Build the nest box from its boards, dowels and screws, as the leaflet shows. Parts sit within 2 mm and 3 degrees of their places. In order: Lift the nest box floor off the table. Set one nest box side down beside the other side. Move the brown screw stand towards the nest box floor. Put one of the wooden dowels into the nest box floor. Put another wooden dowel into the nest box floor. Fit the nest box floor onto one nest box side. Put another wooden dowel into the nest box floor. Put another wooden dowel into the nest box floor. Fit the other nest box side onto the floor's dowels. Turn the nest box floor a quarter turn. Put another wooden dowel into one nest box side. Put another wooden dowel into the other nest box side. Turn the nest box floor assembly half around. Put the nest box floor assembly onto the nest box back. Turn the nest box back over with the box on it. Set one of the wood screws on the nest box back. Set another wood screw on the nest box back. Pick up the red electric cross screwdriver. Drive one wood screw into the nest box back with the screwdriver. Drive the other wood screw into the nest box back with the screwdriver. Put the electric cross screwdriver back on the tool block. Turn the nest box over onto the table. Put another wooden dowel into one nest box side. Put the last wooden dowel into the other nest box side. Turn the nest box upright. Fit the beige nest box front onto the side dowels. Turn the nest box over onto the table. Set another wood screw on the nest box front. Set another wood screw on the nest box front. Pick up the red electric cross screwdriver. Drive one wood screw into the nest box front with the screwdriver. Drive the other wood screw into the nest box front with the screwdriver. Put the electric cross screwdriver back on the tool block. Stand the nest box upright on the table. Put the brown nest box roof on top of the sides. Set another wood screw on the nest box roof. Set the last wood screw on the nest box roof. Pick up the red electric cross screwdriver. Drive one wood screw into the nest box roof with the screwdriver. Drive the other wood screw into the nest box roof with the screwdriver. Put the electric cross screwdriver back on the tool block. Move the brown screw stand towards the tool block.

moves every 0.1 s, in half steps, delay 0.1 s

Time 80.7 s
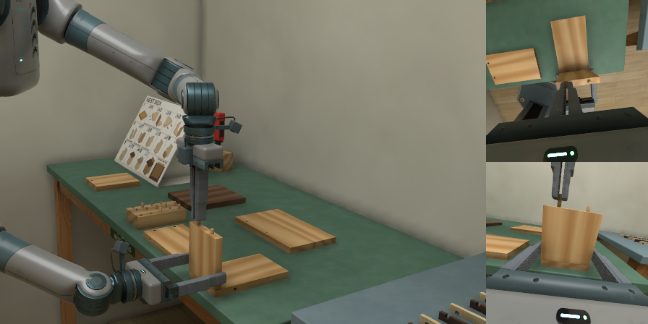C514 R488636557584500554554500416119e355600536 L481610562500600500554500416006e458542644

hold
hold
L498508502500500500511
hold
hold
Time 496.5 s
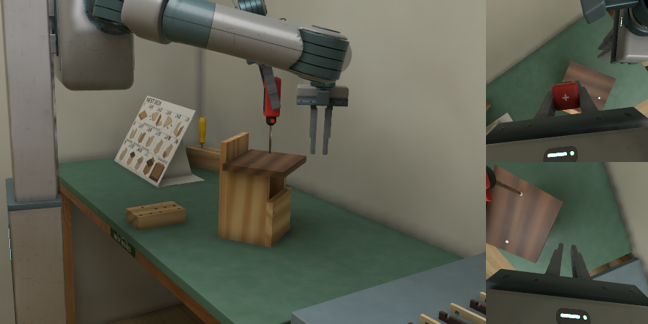C514 R555585625500600500600500491020e539515541 L527559655528596505512501401042e486468729

L496474499
L496450499
L496432499e483460508
L494440501
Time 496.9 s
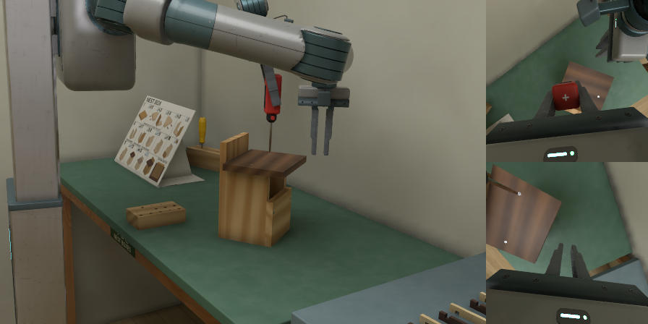C514 R556585625500600500600500491020e539515541 L528556655527596503509500400042e485467730

hold
hold
hold
hold
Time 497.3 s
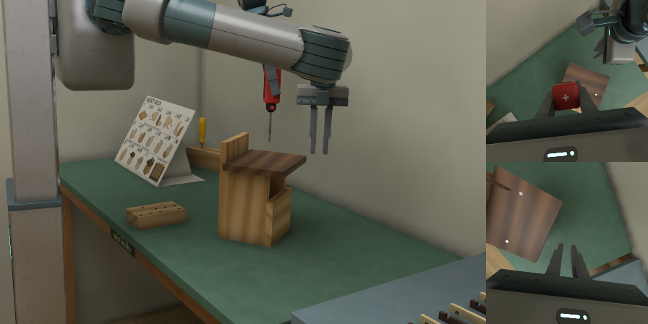C514 R555585625500600500600500491020e539515541 L527550655527596503509500400042e483462731

L498498500
hold
L494494501500498500500
L491486514498486500500
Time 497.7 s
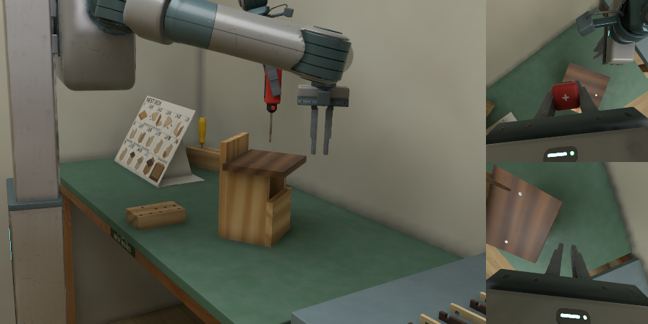C514 R556585625500600500600500491020e539515541 L527550655527596503509500400042e483462731

L487478532495472503500
L477478564492456508500
L468482597490446510500
L459492630490440510500e435502594
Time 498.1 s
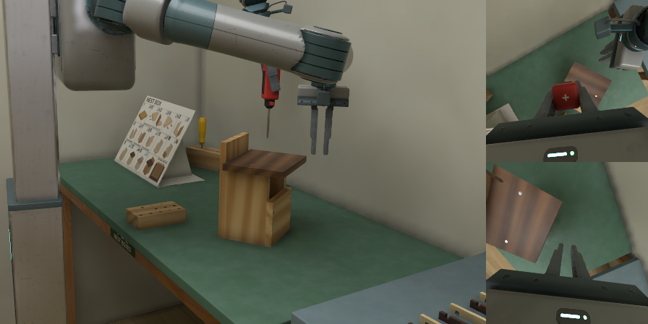C514 R556585624500600500600500491020e539515541 L525547663523597504529497404042e479461737

L453502648492436510500e423506605
L451510658494436510500e415512607
L449516659494438510500e410518602
L451520658496440509500e405524599
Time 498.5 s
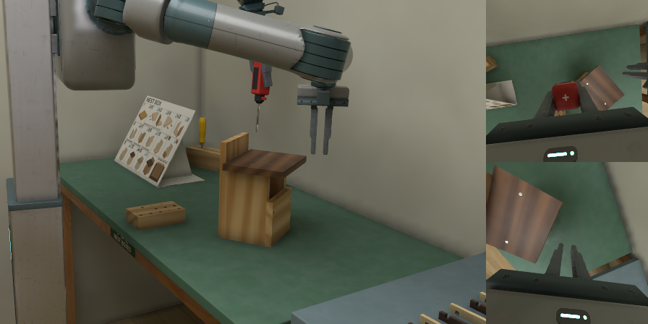C514 R555585625500600500600500491020e539515541 L518549688516598506561495421042e465462755

L451524658498442509500e402526593
L451526658497442507500e400530586
L451528658499444506500e400530577
L451530658499444506500e403532569
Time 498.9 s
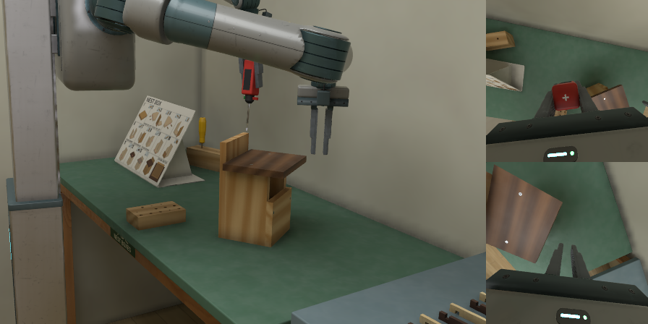C514 R555585625500600500600500491020e539515541 L511553713510599508583497444042e449466769

L451532656501444506500e407532560
L451532656501444506500e409532553
L453534656503446505500e414532546
L453534656503446505500e420532538
